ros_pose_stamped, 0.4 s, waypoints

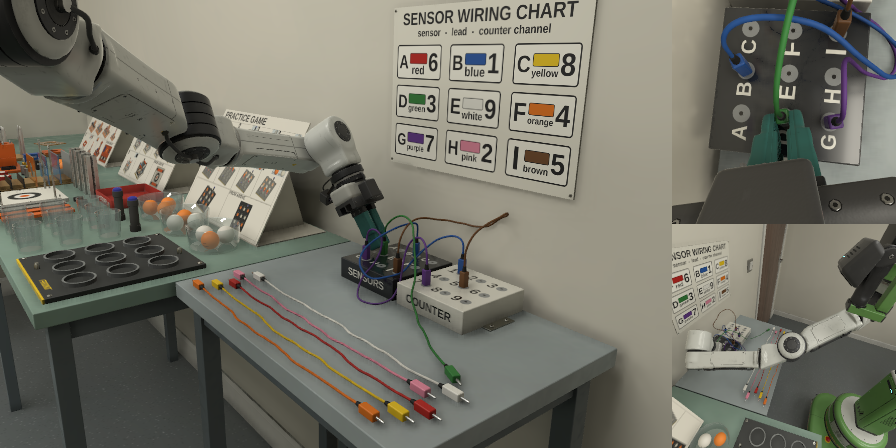R 929 202 64, 18 -51 -84, -94 -33 0, 11. Base. Camera 289 -680 418, 50 82 -28, 85 -52 0
pose: {position: {x: 0.9285, y: 0.2024, z: 0.0643}, orientation: {x: 0.784, y: -0.553, z: 0.230, w: 0.165}}
gripper: {position: 0.0109}
base: {forward: 0.0000, left: 0.0000, turn_left: 0.000}

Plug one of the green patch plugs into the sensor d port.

pose: {position: {x: 0.9287, y: 0.2025, z: 0.0657}, orientation: {x: 0.783, y: -0.553, z: 0.234, w: 0.165}}
gripper: {position: 0.0209}
base: {forward: -0.0001, left: 0.0000, turn_left: 0.000}
